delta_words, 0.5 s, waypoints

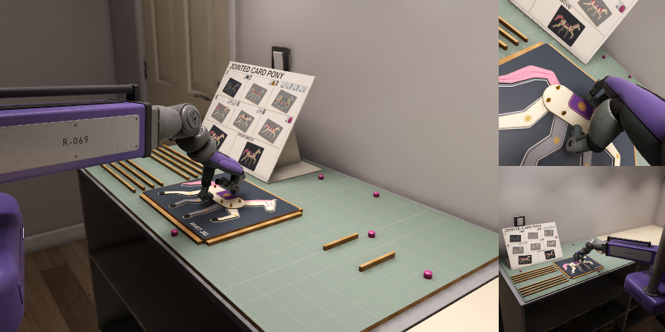R -66 427 1008, -4 100 2, 82 2 57, 24, tips 16 18 107, 16 80 106, 7 32 70, -8 29 64, -17 31 56. Base. Camera 452, 0 33 94, 100 0 0

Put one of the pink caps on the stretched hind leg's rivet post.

R up 12 open 9t499494505i499505507m500502513r500501507l499501509
